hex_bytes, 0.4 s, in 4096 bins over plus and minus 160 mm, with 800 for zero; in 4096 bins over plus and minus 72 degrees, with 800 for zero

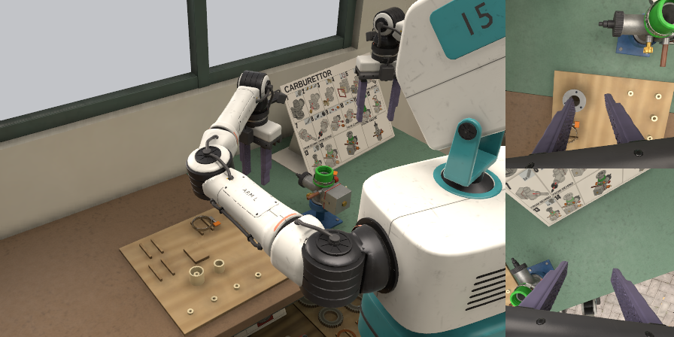R 335 665 1265, 0 100 0, 100 0 8, 74. L 12 759 1119, 3 100 7, 77 3 -64, 51. Base. Camera 914, 0 55 83, 100 -1 0

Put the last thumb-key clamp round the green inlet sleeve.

8008008008008008006BB4C05B3A1A7D47B68F79A3800800800
